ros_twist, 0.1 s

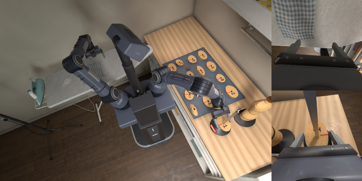R -363 -488 80, -77 -1 -64, -2 100 0, 88. L 442 221 302, 0 0 -100, 0 -100 0, 110. Base. Camera -507 -2 1260, 48 1 -87, -31 -93 -19

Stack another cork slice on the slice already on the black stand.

right_twist: {linear: {x: 0.047, y: -0.005, z: 0.023}, angular: {x: 0.00, y: 0.00, z: 0.00}}
right_gripper: {position: 0.088}
left_twist: {linear: {x: 0.000, y: 0.000, z: 0.000}, angular: {x: 0.00, y: 0.00, z: 0.00}}
left_gripper: {position: 0.110}
cmd_vel: {linear: {x: 0.000, y: 0.000}, angular: {z: 0.00}}
